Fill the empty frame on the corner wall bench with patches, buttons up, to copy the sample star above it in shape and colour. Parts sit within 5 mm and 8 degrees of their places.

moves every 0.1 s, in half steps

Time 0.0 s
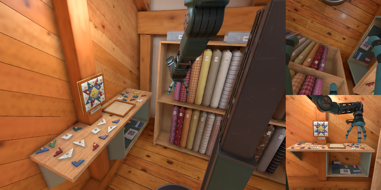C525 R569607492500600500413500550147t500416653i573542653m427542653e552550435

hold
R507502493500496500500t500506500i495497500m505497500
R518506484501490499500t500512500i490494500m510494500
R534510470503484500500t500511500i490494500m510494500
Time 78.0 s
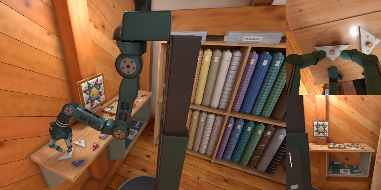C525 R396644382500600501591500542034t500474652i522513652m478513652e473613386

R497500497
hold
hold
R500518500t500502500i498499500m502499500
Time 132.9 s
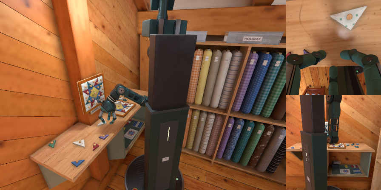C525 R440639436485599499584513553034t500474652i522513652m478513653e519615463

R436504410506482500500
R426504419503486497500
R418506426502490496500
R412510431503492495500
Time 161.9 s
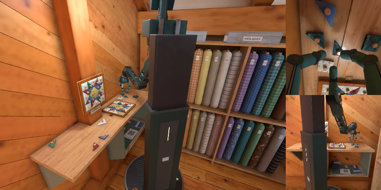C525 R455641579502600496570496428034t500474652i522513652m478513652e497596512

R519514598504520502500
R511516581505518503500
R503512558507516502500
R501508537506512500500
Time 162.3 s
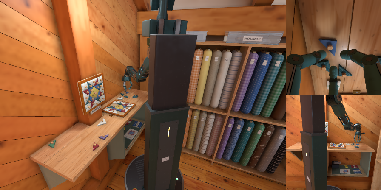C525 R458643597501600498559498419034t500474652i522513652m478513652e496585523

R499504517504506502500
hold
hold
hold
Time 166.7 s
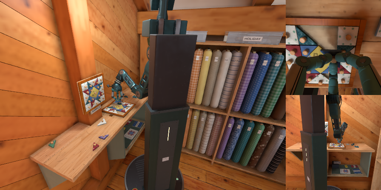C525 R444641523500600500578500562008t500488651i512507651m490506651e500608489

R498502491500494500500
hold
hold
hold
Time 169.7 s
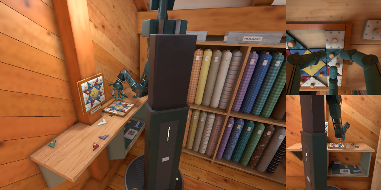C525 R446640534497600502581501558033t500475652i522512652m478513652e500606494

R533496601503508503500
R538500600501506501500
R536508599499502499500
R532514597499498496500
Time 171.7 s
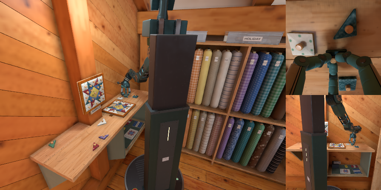C525 R457652573500600500582500557010t500487651i512507651m488507651e498587522

Rt500509497i488493494m512493494
R500502500t500512494i483490490m517490490
R500490500
R501476499
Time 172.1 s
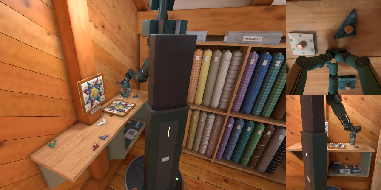C525 R457650573500600500582500557008t500488651i511506651m489506651e498587522

R501462499503496500500t500507496i490494494m511494494
R502458496506492500500
R497466497510488502500
R494482500513484502500t500508496i489494493m512493493
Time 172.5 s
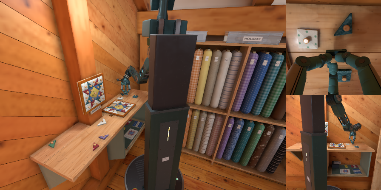C525 R457643573498600506578498562008t500488651i511506651m489506651e498589520

R490494501517476504500i490494494m511494494
R486496502521472506500
R484498500524470506500
R484498500525470504500
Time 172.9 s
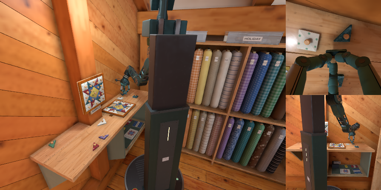C525 R454642573492598520565489576008t500488651i511506651m489506651e498593517

R483498502524470503500
R483498502524468503500
R483498502524468503500
R484498500522468504500
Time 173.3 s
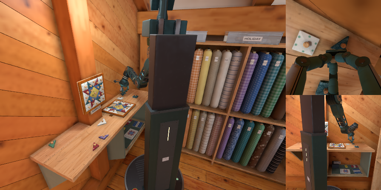C525 R450642574484593534546476585008t500488651i511506651m489506651e498596512

R486496499522470504500
R487498498522468504500
R487498498524468503500
R489498496523468501500
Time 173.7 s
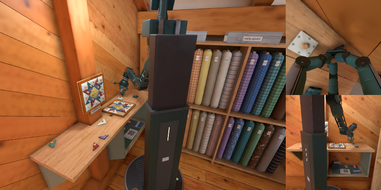C525 R447641574472585544527463589008t500488651i511506651m489506651e499599508

R490498495523468501500
R490498495520466501500
R492498494520466501500
R493498495520468501500
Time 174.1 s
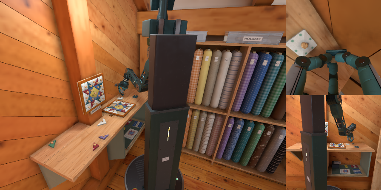C525 R445640573460578548506450586008t500488651i511506651m489506651e500601505

R493498493520466498500
R492496494520466498500
R493498493517466498500
R493500493517466498500
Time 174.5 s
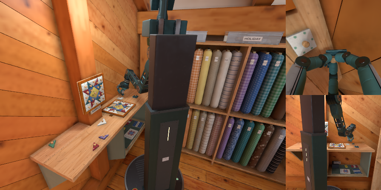C525 R443640572449572547485439577008t500488651i511506651m489506651e501603502

R493498493519464497500
R494498490517464495500
R495498488516466494500
R497500487516466494500
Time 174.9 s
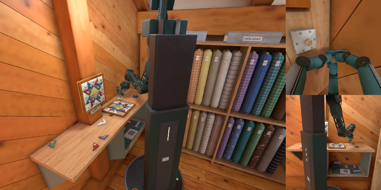C525 R442639570441569542467431565008t500488651i511506651m489506651e502604501

R498500489514464495500
R499500487514464495500
R501500486516464494500
R501500483515464492500
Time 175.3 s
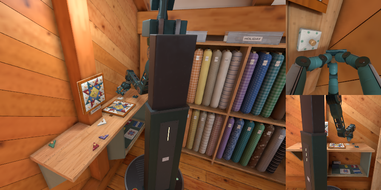C525 R442639566433567532447427543008t500488651i511506651m489506651e503604500

R501498483515464492500
R502498485515466492500
R504500483515464492500
R504500480513464491500
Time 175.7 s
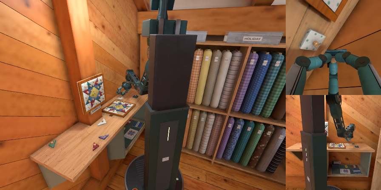C525 R442639562430568521435427519008t500488651i511506651m489506651e503605499

R506500479513464491500
R507498478513466491500i489495494m512494493
R507498478513466491500i489495494m512494493
R507498478512464489500i489495494m512494493
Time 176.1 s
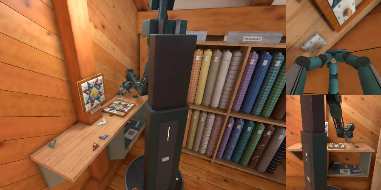C525 R443639557431571509428431495008t500488651i511506651m489506651e503606497

R509500476512464489500i489495494m512494493
R510498475512464489500i489495494m512494493
R510498475513464491500i489495494m512494493
R510498475513464491500i489495494m512494493
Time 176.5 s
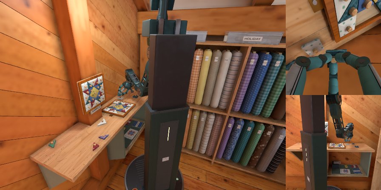C525 R446639552435576498428438469008t500488651i511506651m489506651e503607495

R510500472512464489500i489496494m512494493
R512498474512466489500i489496494m512494493
R510500472512464489500i489496494m512494493
R510500475512466489500i489496494m512494493
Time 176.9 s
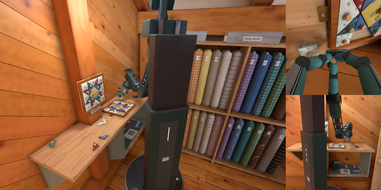C525 R448639546443582489435447446008t500488651i511506651m489506651e504608493

R507500483507478493500i489496494m512494493
Ri489496494m512494493
Ri489496494m512494493
Ri489496494m512494493
R501500499500498500500i489496494m512494493
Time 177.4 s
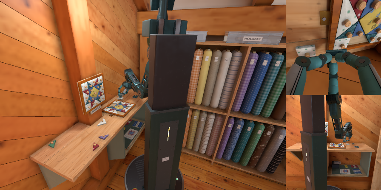C525 R449639544445583487437450441008t500488651i511506651m489506651e504608491

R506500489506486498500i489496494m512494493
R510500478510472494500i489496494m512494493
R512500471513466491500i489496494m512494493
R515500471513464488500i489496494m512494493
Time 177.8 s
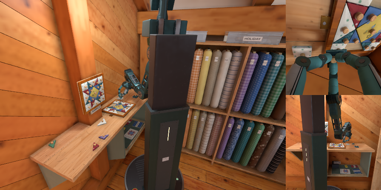C525 R451639540451586484446456428008t500488651i511506651m489506651e505609489

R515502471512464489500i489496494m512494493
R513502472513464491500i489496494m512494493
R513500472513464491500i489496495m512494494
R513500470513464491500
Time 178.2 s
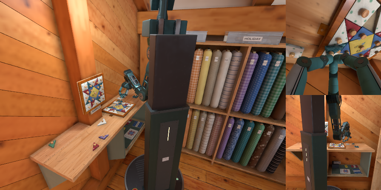C525 R454639534462591481464467413000t500492649i507504649m494504649e507611484

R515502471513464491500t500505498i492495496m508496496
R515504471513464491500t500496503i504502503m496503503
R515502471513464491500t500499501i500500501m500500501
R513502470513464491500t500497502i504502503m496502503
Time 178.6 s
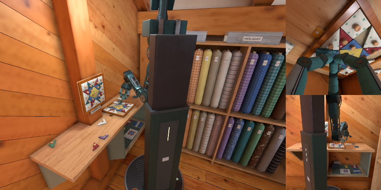C525 R457640528474595482487478403002t500490651i508505651m492505651e510612479

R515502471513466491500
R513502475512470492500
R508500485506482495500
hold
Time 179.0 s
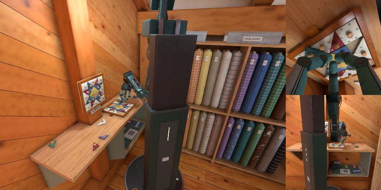C525 R460640523483597485506486401007t500488652i510506653m490506653e513613474

hold
R506488513503500497500t500497500i502501500m497501500
R515474526505502493500t500491500i507504500m493504500
R526458541508504491500t500486500i512507500m488507500
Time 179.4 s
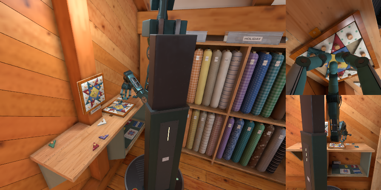C525 R462638526485598487506488401012t500485652i512507653m488507653e511613476

R532446554509504489500t500485500i513508500m487508500
R540436566511504488500
R542432569511504485500
R539436562511504485500t500499500
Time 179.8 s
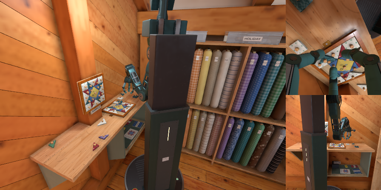C525 R470625539493600495502495400041t500470652i525514653m475514653e505610486

R532446552511504488500
R523462535506502492500
R516476521503502495500
R506488510
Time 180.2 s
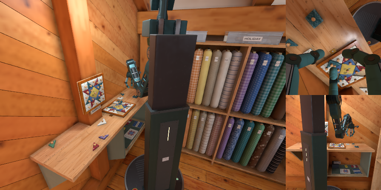C525 R475616547499600499500499400042t500470652i525515653m475515653e502607493

R501496504501500499500
hold
hold
R488512492500504500500t500502500i497498500m503498500
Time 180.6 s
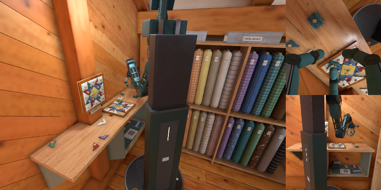C525 R475616548500600500499500400042t500470652i525515653m475515653e502607494

R471526485500510500500i497498499m503498499
R452542476500518500500t500506498i491495497m509495497
R437552468500524500500t500501500i499500500m501500500
R427562460500526500500t500505499i494497498m506497498
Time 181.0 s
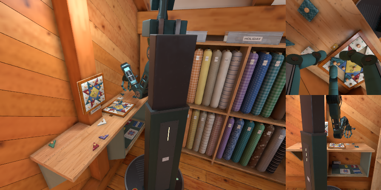C525 R464625542500600500486500401031t500474652i520512651m480512651e499608489

R422566460500528500500t500499501i503502501m497502501
R430562463500526500500t500502499i497498499m503498499
R442550471500522500500t500498501i503502502m497502502
R459536478501516501500
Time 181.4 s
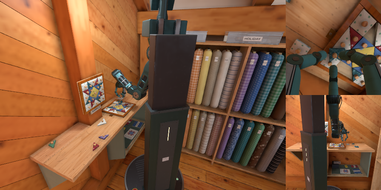C525 R451637535501600500469500405031t500475652i520512652m480512652e495607484

R474522486501510501500
R489510494
R497502497
hold
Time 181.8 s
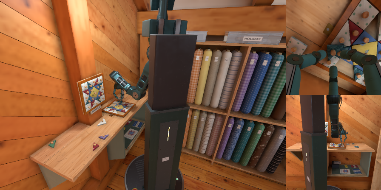C525 R448639533500600501466501406034t500474652i522513653m478513653e493607484

hold
R500518503499500499500t500503500i497498500m503498500
R500534503t500508500i492495500m508496500
R500538503499500499500t500512500i489494500m511494500
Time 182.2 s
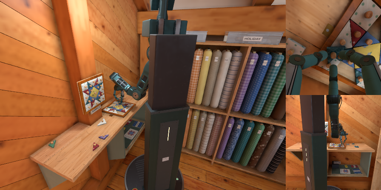C525 R448644534501600500466500406024t500479653i518510653m482510653e494607483

R500530500t500505500i497498499m503498499
R500518500t500505498i493496496m507496496
R500510500t500502500i497498500m503498500
Rt500503499i496498499m503498499
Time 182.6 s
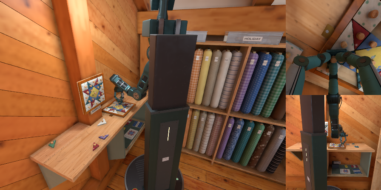C525 R448647534501600500466500406012t500485652i512507652m488507652e495608483

Rt500507497i491495496m508495496
R500504500t500512494i485491491m514492491
R500500500t500513494i484491490m515491491
R500488500t500510495
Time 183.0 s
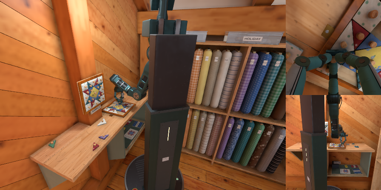C525 R448647534501600500466500406008t500488651i511506651m489506651e495608483

R500474500t500508496i488493493m512493493
R501462499500496500500t500506497i490494494m509495494
R505458493500492500500
R511468488500486500500
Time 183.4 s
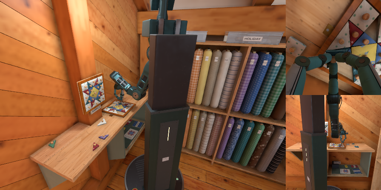C525 R449639533501600500469500405008t500487651i511506651m489506651e494607483

R517484483500478500500m510495495
R521496476500470500500
R523500472500464500500
R526500469500462500500
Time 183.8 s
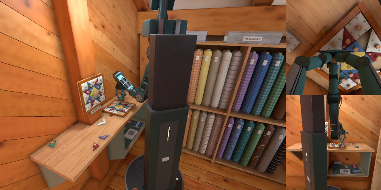C525 R453638528501600500492500400008t500487651i511506651m489506651e500610479

R527500471499462501500
R527500471499462501500
R527502471500462500500
R526504469500462500500
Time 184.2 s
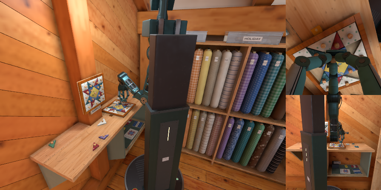C525 R459638522501600500519500402008t500487651i511506651m489506651e509613473

R526506469500462500500
R527508468499462501500
R527508468499462501500
R524508473500468500500
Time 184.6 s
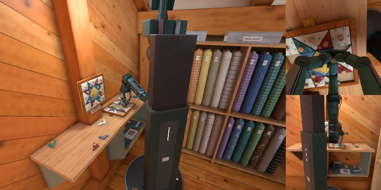C525 R464640515500600500545500411008t500487651i511506651m489506651e519615467

R518506478500474500500
R512506484499480501500
R509504489499488501500i490495494
R503502495500494500500
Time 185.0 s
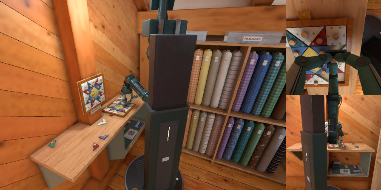C525 R467641512500600500556500417008t500487651i511506651m489506651e524615464

R501500499i490495494
Ri490496495
Ri490496495m510495495
R500504500i489496495
R501518499i489496494m510495494
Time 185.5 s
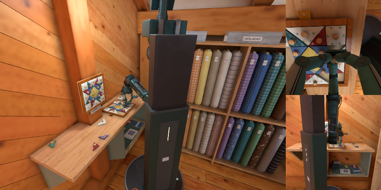C525 R467641512500600500556500417008t500487651i511506651m489506651e524615463

R503534497500498500500i489496494m510495494
R501536499i489496494m510495494
R500530500i489496495m510495495
R499520501i489496495m510495495
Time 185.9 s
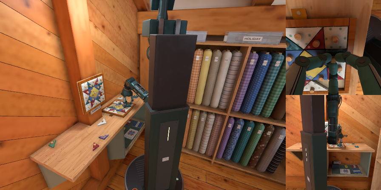C525 R467648512500600500557500418008t500487651i511506651m489506651e527614461

R499512501i489496495m510495495
R499508501i489496494m510495494
R500508500i489496494m510495494
Ri489496494m510495494
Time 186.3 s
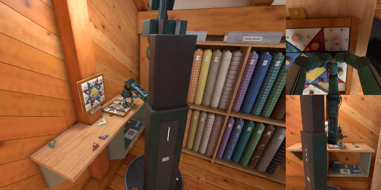C525 R467650512500600500557500418008t500487651i511506651m489506651e528614461

Ri488496494m511495494
Rt500508496i487495493m513494493
Rt500509495i485494491m515493491
Rt500508496i488495493m512494493
R500502500499502499500t500502499i496498498m504498498
Rt500499500i501500500m499500500
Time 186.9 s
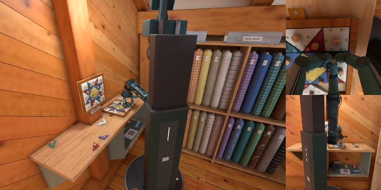C525 R467650512500600500557500418008t500487651i511506651m489506651e528614461

R500500500t500498500i501501500m499501500
R500500500500498500500t500498500i502501500m498501500
R500498500t500497500i502501500m498501500
R500496500t500494500i506503500m494503500
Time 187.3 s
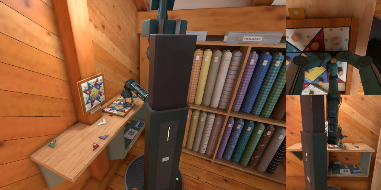C525 R467650512500600500557500418014t500484651i513508651m487508651e528614461

R500484500t500490501i509505501m492505501
R499472501
R497466508500502500500t500495501m495503501
R493466519500504500500
